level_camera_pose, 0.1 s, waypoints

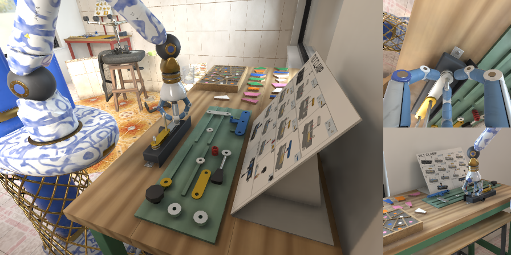R -76 353 631, 0 100 0, 93 0 -36, 30, tips 0 -23 132, 20 11 132, -20 11 132. Base. Camera 1246, -3 52 85, 100 6 0
R481588408500600500593500464030t500500500i500500500m500500500 B500500500

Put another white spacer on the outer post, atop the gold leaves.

R481586408500600500593500464029i499500500m500500501
